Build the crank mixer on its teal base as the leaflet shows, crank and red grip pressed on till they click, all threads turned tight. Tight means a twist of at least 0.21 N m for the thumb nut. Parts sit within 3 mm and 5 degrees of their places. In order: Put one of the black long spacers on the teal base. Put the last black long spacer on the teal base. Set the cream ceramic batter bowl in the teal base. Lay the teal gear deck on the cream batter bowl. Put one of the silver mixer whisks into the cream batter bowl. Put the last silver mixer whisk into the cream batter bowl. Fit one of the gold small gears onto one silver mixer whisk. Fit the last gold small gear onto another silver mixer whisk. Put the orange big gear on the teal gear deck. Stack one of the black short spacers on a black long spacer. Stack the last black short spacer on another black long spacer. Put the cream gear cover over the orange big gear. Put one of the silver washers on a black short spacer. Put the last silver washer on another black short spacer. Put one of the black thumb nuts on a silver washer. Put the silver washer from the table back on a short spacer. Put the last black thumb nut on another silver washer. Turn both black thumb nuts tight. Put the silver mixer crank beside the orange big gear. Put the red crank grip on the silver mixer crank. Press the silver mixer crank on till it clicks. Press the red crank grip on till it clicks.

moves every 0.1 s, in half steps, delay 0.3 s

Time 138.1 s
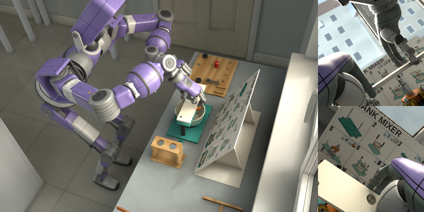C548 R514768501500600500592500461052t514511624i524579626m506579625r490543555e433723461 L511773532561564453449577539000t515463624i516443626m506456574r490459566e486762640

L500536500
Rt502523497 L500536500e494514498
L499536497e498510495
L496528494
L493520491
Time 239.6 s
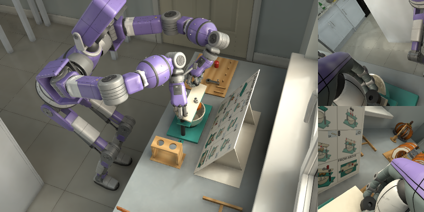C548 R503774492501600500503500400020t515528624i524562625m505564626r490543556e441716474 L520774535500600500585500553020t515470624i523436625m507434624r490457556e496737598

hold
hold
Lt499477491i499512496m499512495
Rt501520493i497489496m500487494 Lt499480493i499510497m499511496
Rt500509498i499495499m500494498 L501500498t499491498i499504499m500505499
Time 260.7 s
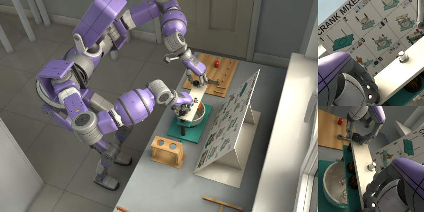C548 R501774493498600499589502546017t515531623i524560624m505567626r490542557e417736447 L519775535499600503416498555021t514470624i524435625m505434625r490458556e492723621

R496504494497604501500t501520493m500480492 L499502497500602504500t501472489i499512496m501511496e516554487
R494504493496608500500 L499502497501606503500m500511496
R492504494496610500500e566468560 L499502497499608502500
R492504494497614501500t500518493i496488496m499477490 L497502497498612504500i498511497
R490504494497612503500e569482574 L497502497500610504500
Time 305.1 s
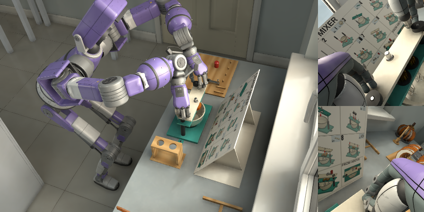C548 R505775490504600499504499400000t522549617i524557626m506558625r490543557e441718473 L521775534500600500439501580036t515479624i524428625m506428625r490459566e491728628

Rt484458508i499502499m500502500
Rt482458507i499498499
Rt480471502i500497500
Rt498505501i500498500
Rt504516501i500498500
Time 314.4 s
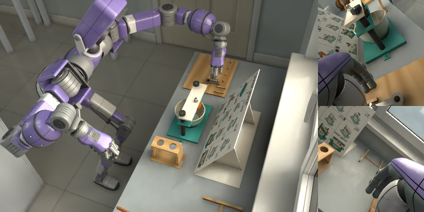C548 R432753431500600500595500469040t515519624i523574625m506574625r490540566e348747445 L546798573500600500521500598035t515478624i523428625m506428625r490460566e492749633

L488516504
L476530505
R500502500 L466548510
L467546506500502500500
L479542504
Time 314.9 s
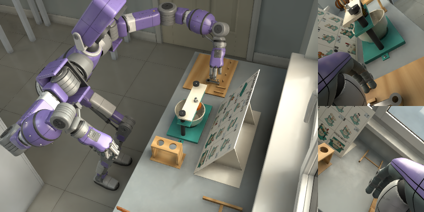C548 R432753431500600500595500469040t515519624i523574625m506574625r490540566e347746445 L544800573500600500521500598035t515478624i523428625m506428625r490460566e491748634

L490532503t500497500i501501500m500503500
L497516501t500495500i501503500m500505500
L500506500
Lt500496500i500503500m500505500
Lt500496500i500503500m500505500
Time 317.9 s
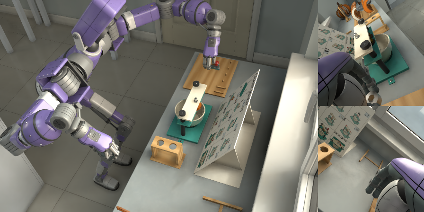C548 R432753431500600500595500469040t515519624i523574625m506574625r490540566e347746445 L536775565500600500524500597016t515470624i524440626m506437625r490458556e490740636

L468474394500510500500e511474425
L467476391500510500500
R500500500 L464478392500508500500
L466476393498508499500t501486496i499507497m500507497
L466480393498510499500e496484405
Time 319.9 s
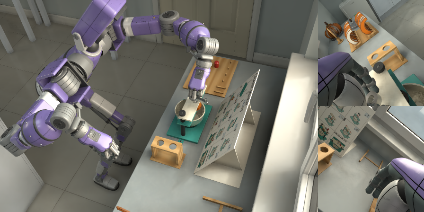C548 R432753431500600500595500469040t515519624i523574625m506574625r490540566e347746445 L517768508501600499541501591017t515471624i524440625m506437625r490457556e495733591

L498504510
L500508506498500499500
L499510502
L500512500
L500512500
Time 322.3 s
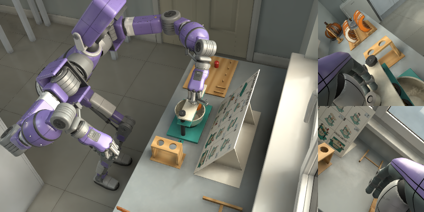C548 R432753431500600500595500469040t515519624i523574625m506574625r490540566e347746445 L517774511504600496541502591031t514476624i524431626m506430626r490459560e496736598

L504440510500498500500t500501500i500499500m500499500e497466501
L510428528500492500500r500500501e495456517
L522448552502486501500t500499500
L531488578502480501500
L539520594499478502500
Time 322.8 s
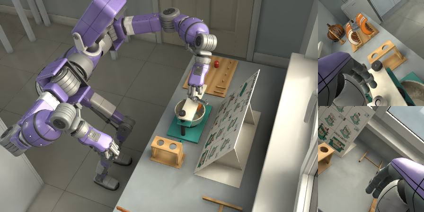C548 R432753431500600500595500469040t515519624i523574625m506574625r490540566e347746445 L518765512504600496540502592036t515479624i524428626m506428626r490459565e496733598

L542534599499476502500e497520592
L540534597501476503500e488514588
L539534594501476503500
L539534596501476503500
L539534596502476501500
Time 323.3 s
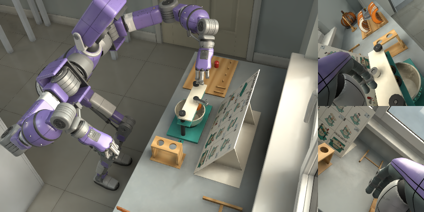C548 R432753431500600500595500469040t515519624i523574625m506574625r490540566e347746445 L527765534503600497522502598034t515478624i524429626m506428626r490460566e495732616

L539532596502476501500e478514564
L538532593501476503500e476510559
L540532597501476503500
L540534597502476501500
L540532597502476501500
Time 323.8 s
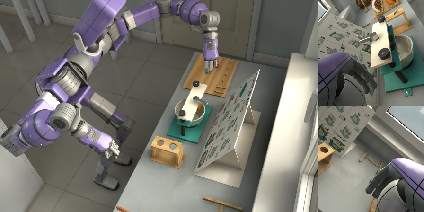C548 R432753431500600500595500469040t515519624i523574625m506574625r490540566e347746445 L537774559502600498500502600034t515478624i524429626m506428626r490460566e490737635

L539532594502476501500
L539534596502476501500e480510533
L539534596501476503500e480510528
L537540589499478502500e485510522
L533556578500480500500
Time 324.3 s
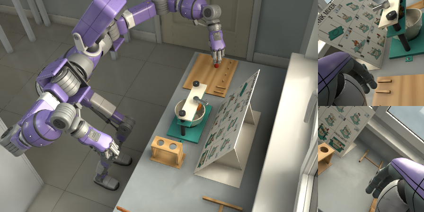C548 R432753431500600500595500469040t515519624i523574625m506574625r490540566e347746445 L547782584501600500478501598034t515478624i524429626m506428626r490460566e484741648

L521560554503488499500
L511556526502494501500
L503542508
L501520498
hold
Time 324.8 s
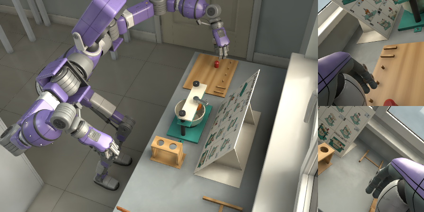C548 R432753431500600500595500469040t515519624i523574625m506574625r490540566e347746445 L554795604500600500463500593034t515478624i524429626m506428626r490460566e480745653

hold
L500500500
L494510498
L485526494
L483536493
L489538495
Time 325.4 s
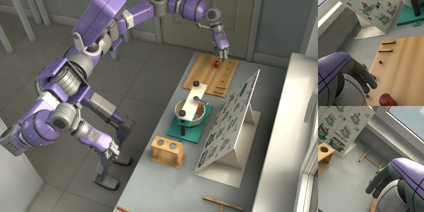C548 R432753431500600500595500469040t515519624i523574625m506574625r490540566e347746445 L555799604500600500462500593034t515478624i524429626m506428626r490460566e480747653

L494530498t500496500i500506500m500505500
hold
Lt500496500i500506500m500506500
Lt500496500i500506500m500506500
Lt500496500i500506500m500506500
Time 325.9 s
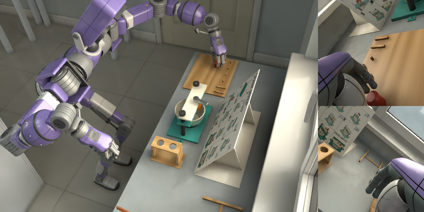C548 R432753431500600500595500469040t515519624i523574625m506574625r490540566e347746445 L552807603500600500462500593034t515478624i524429626m506428626r490460566e479749654

Lt500496500i500506500m500506500
Lt499500500i500502500m500501500
Lt500493498i499503498m500503498r500500499
Lt501486496i498506497m500505497r500500497
Lt502482494i498508497m500508496
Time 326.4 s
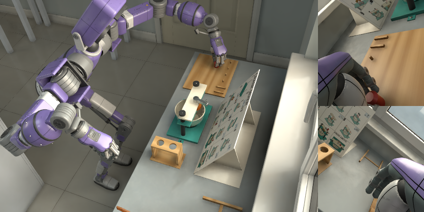C548 R432753431500600500595500469040t515519624i523574625m506574625r490540566e347746445 L552807603500600500462500593019t515473625i524439626m506438626r490460566e479749654

Lt502483495r500500497
L501486498i499509498r500500497
L501462498m499509497
L495438481501496498500r500500497
L490426451501490498500e499468502
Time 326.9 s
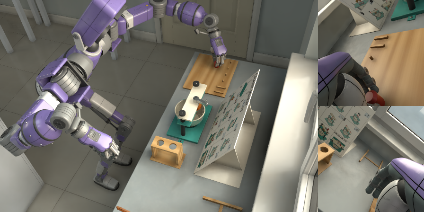C548 R432753431500600500595500469040t515519624i523574625m506574625r490540566e347746445 L552807603500600500462500593016t515470624i524440625m506438625r490460563e479749654

L482430421500482500500r500499497e507466492
L480444406499478502500
L478452396498476499500
L477456393500476500500i498508497r500499498
L478454396500476500500
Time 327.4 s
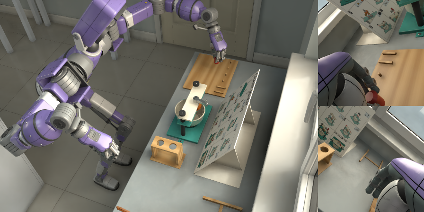C548 R432753431500600500595500469040t515519624i523574625m506574625r490540566e347746445 L550793594500600500456500590016t515471624i524440626m506439625r490459559e479744654

Re501500498 L478456396497476501500e529466449
L477456393497476501500e528458442
L478456396500476500500e531464430
L477456398500476500500e529468423
L476454395498476499500e526464416
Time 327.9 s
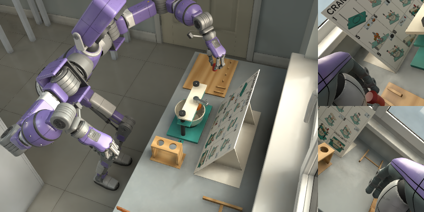C548 R432753431500600500595500469040t515519624i523574625m506574625r490540566e347746445 L544781566500600500438500578016t515471624i524440626m506439625r490458556e485737645

L478454396498476499500e519460411
L480456397500476500500e514460402
L478456396500476500500e506458395
L477454393498476499500
L478458396500476500500
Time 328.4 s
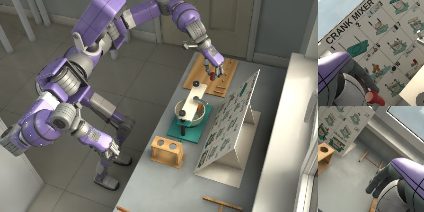C548 R432753431500600500595500469040t515519624i523574625m506574625r490540566e347746445 L539769539500600500422500563016t515471624i524440626m506439625r490458556e492727624

L477456398500476500500
L480472412500480500500
L486504445498486499500
L495522474e496502472
L500516494
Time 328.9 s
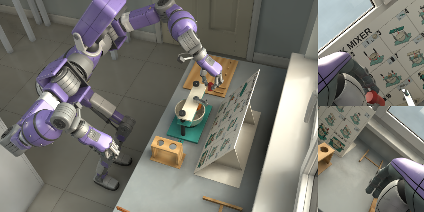C548 R432753431500600499595500469040t515519624i523574625m506574625r490540566e347746445 L533758511499600500410500544016t515471624i524440626m506439625r490458556e491718595

hold
hold
hold
L498500499
L494500498501500498500
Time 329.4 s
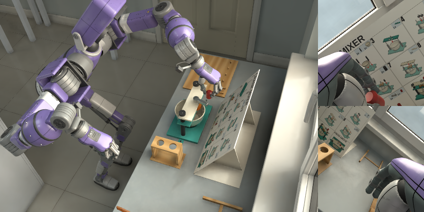C548 R432753431500600500595500469040t515519624i523574625m506574625r490540566e347746445 L531759504500600499408500539016t515471624i524440626m506439625r490458556e490718587

L490502498
L488504497501500498500
L488504497499500497500
L488502497
L492504499
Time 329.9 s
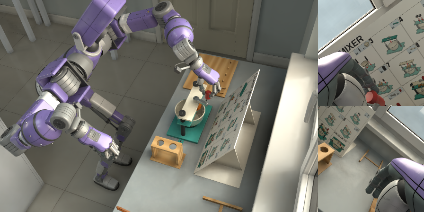C548 R432753431500600500595500469040t515519624i523574625m506574625r490540566e347746445 L530760503501600500408501539016t515471624i524440626m506439625r490458556e490718587

L496508498
L498512499
L500512500
L500512500t500484496i498509497r500499500
L500512500
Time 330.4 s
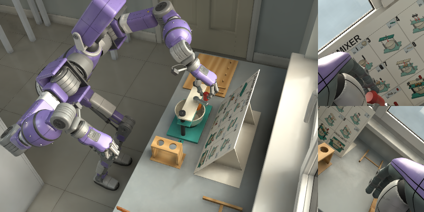C548 R432753431500600500595500469040t515519624i523574625m506574625r490540566e347746445 L528761503502600499408502539016t515471624i524440626m506439625r490458556e490718587

L500514500
L500498500
hold
hold
hold
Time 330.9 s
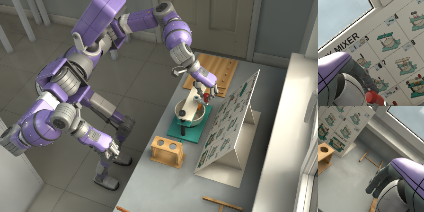C548 R432753431500600500595500469040t515519624i523574625m506574625r490540566e347746445 L528763503502600499408502539016t514470624i524441625m505439625r490457556e490719588

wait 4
Lt502484495
L501504498
L501508498
L500512500
L502512501
L502512501
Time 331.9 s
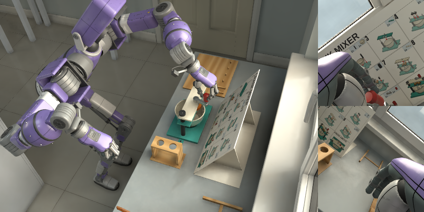C548 R432753431500600500595500469040t515519624i523574625m506574625r490540566e347746445 L528763502502600499408502539015t514470624i524441625m505439626r490457556e490719587

L500512500
L500512500
L500510500
hold
hold
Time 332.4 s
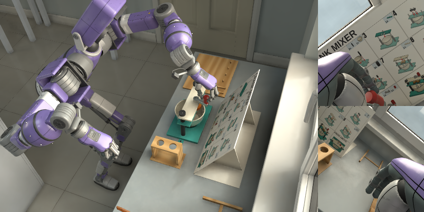C548 R432753431500600500595500469040t515519624i523574625m506574625r490540566e347746445 L528766502502600499408502539015t514470624i524440625m505439626r490457556e491720587

hold
L489500491
L476500479
L467498476
L463498480
L459500490
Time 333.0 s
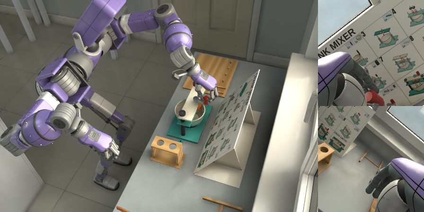C548 R432753431500600500595500469040t515519624i523574625m506574625r490540566e347746445 L527767502502600499408502539015t514470624i524440625m505439626r490457556e491721587

L458500498e494484498
L460500503
L465500505
L481500505
hold
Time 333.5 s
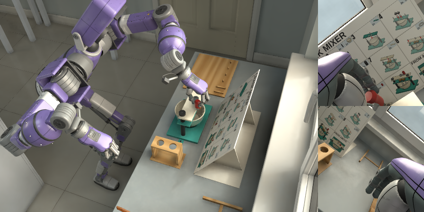C548 R432753431500600500595500469040t515519624i523574625m506574625r490540566e347746445 L518767498502600499408502539015t514470624i524440625m505439626r490457556e490719584

L499500502
hold
hold
hold
Lt502489497i499506498m500506497
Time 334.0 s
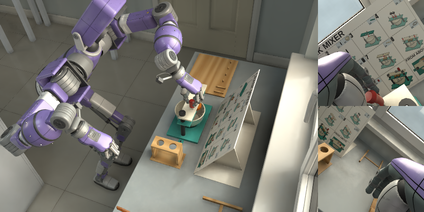C548 R432753431500600500595500469040t515519624i523574625m506574625r490540566e347746445 L513767499502600499408502539015t514470624i524440625m505439626r490457556e489718585

Lt501497499i500502499m500502499
Lt500501500i500499500m500499500
Lt499501500i500499500m500498500
Lt499501500i499498500m500498500
Lt500502500i500497500m500498500
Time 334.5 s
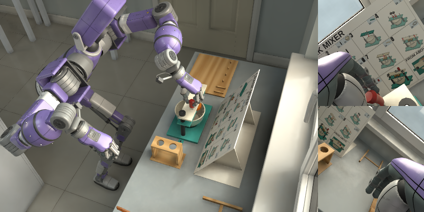C548 R432753431500600500595500469040t515519624i523574625m506574625r490540566e347746445 L513767499502600499408502539017t515471624i524440625m505439625r490457556e489718585

Lt500506500i500492500m500493500r500501502
Li500492500r500501505
Lt501502500i500495500m501496500r500501505
Lr500501505
L500496500t501502500i500497500m501497500r500501505
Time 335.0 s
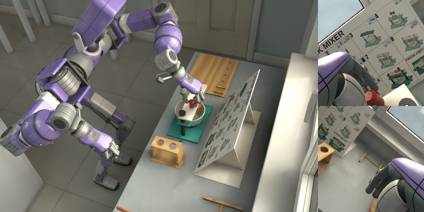C548 R432753431500600500595500469040t515519624i523574625m506574625r490540566e347746445 L513767499502600499408502539027t514475624i524434626m505433626r490457557e489718585

L500480500t500502500r500501504
L500466500r500501503
L498460499
L500466500
L500478500
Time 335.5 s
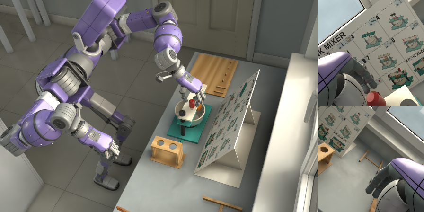C548 R432753431500600500595500469040t515519624i523574625m506574625r490540566e347746445 L513764499502600499408502539035t515478624i524428626m507428626r490459565e489717585

hold
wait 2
Lt506498501i500495500m500499500
Lt531482497i501481500m500486503r500501509
Lt549462484i502451489m500461501r498489537
Lt545444467i502442477m498433485r494445553
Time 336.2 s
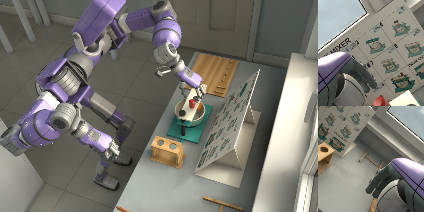C548 R432753431500600500595500469040t515519624i523574625m506574625r490540566e347746445 L513758499502600499408502539036t515478624i524428626m507427626r490460566e488714585

Lt517438456i501453473m498441479r493402526
Lt490450462i500477483m498466482r495412498
Lt487475481i500492492m499489491r498451480
Lt491493495i499503503m499496496r500487490
Lt499509507i493526520m499521512r500504503
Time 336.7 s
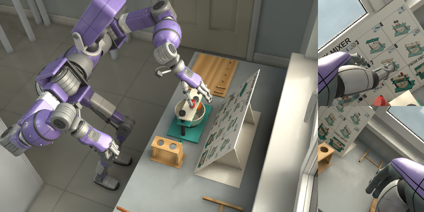C548 R432753431500600500595500469040t515519624i523574625m506574625r490540566e347746445 L513758499502600499408502539043t572423594i526367607m505363617r485409622e488714585

Lt494523513i490558528m499574513r502545518
Lt483536512i493582519m502599479r505588498
Lt470544500i498565506m503574456r506587461
Lt471536493i500535498m503531459r505551447
Li501515497
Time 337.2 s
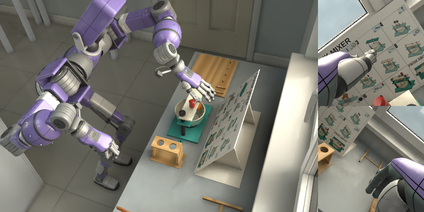C548 R432753431500600500595500469040t515519624i523574625m506574625r490540566e347746445 L513758499502600499408502539009t556407583i519385619m503381623r483373612e488714585

Lt493508498i501506498m500502493
Lt497502497i501503499m500501495r500500497
L502498505498498495500t498502498i500502500
L505498515496498490500m500500498
L508498527492500482500i500501500
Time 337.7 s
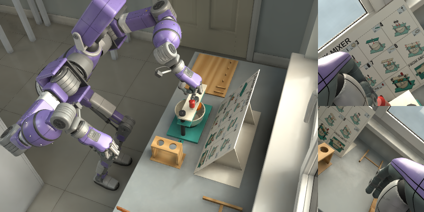C548 R432753431500600500595500469040t515519624i523574625m506574625r490540566e347746445 L513758499502600499408502539000t523454582i517451625m506456578r490460568e488714585

L511498537490500477500e506488550
L512498544488500471500
L512502544488500471500
L508514533491500479500
L505526519496500488500
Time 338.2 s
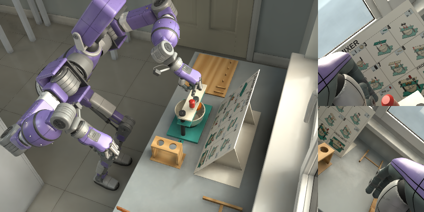C548 R432753431500600500595500469040t515519624i523574625m506574625r490540566e347746445 L515758504514599494409515538000t521456580i517453624m506456574r490460567e489713592

L501526507498500495500
hold
L500504500
hold
hold
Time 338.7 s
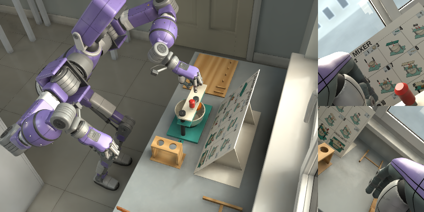C548 R432753431500600500595500469040t515519624i523574625m506574625r490540566e347746445 L517762511530595487413533536000t521456580i517452625m506456574r490460567e491715601

L499514497
L496534494e503510488
L493546495
L495540496
L496532498
L497526501
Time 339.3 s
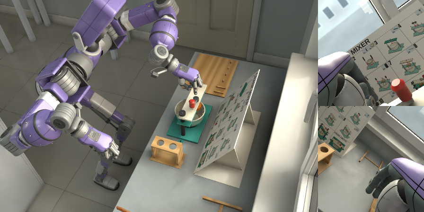C548 R432753431500600500595500469040t515519624i523574625m506574625r490540566e347746445 L517765510530595487413533536000t521456580i517452625m506456574r490460567e491716600

L497526503
L497534501
L499536502
Li500503499
Li501505499
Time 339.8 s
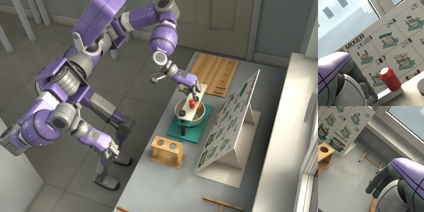C548 R431753431500600500595500469040t515519624i523574625m506574625r490540566e347746445 L516771510531594486413534536000t521456580i517450625m506456574r490460567e493720599

hold
Li501506498
L504524502i500505499
L504514502
L506502500i501505498e496490498
L506488500i501506498
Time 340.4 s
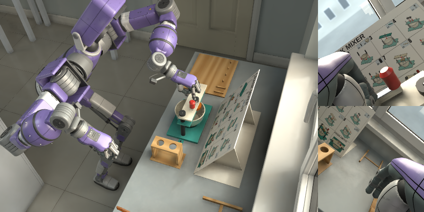C548 R431753431500600500595500469040t515519624i523574625m506574625r490540566e347746445 L516772510532594485413535535000t521456580i517450625m506456574r490460567e493720599

L502460496
L498426495i500501500
L489430474i500498501e483464478
L478466443e482476443
L477500441i500498501
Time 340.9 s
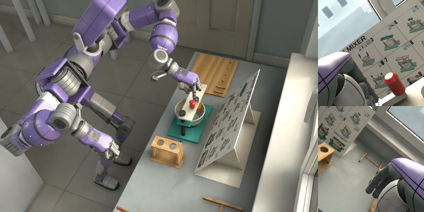C548 R432753431500600500595500469040t515519624i523574625m506574625r490540566e347746445 L516766509530594487413533536000t521456580i518455624m506456574r490460567e492718599

L484520470
L493526495
L498524504
L499524502
L499532502
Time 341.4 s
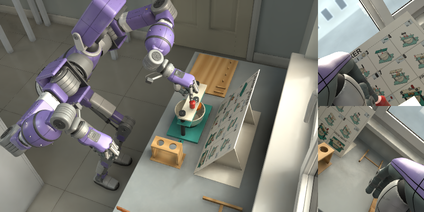C548 R432753431500600500595500469040t515519624i523574625m506574625r490540566e347746445 L512762500530595488413532536000t521456580i518452624m506456574r490460567e489714589

L501534503
L503532503i500502499
hold
hold
L506522502i500503499
